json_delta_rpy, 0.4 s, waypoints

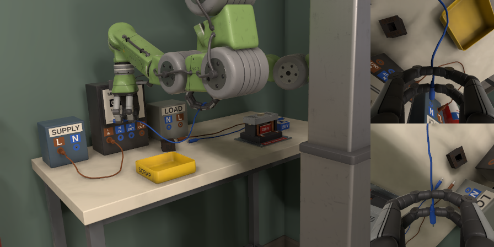R 491 -42 969, 12 6 -99, 80 58 13, 0, tips 18 -6 130, 18 4 130, -18 10 128, -18 -11 128. L 504 227 968, -5 5 -100, -76 64 7, 0, tips 18 6 129, 18 -4 130, -18 -10 129, -18 11 129. Base. Camera -510 695 1218, 81 -54 -23, -57 -82 -6

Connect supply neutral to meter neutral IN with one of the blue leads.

{"right": {"position": {"x": 8.8, "y": 137.6, "z": -1.5}, "rotation": {"roll": 3.3, "pitch": -4.2, "yaw": 25.7}, "thumb": {"thumb_x": 0.2, "thumb_y": 20.1, "thumb_z": -17.1}, "index": {"index_x": 0.0, "index_y": -29.5, "index_z": -28.0}, "middle": {"middle_x": 0.0, "middle_y": -29.2, "middle_z": -22.2}, "ring": {"ring_x": 0.0, "ring_y": 29.3, "ring_z": -24.4}}, "left": {"position": {"x": 3.4, "y": 77.9, "z": -1.6}, "rotation": {"roll": 2.0, "pitch": 2.2, "yaw": -24.1}, "thumb": {"thumb_x": 0.0, "thumb_y": -19.9, "thumb_z": -16.0}, "index": {"index_x": 0.0, "index_y": 30.2, "index_z": -28.2}, "middle": {"middle_x": 0.0, "middle_y": 29.8, "middle_z": -23.5}, "ring": {"ring_x": 0.0, "ring_y": -30.1, "ring_z": -24.3}}, "base": {"forward": 0.1, "left": -0.1, "turn_left": 0.0}}
